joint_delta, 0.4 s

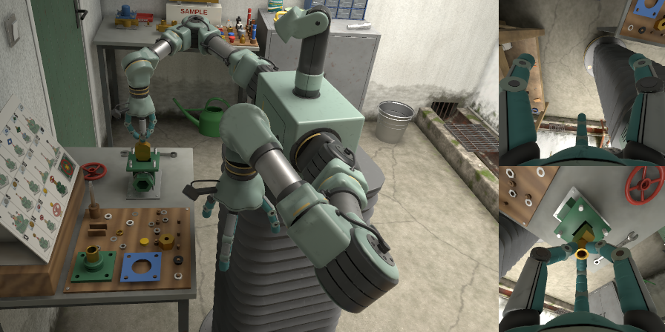R joints 114 70 -119 119 -115 97 -75, 394 -372 192, 0 0 -100, 3 -100 0, 15, tips 0 -15 146, 13 7 146, -14 8 146. L joints 120 68 -81 137 -104 134 -35, 278 297 366, 0 0 -100, 50 -87 0, 142, tips 0 82 147, 71 -41 147, -71 -41 147. Torso joints 409. Base. Camera 487 890 967, -29 -77 -57, -95 29 9

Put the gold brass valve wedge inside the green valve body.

R460498496498486462522486t500522487i475483480m527484480 B500500500
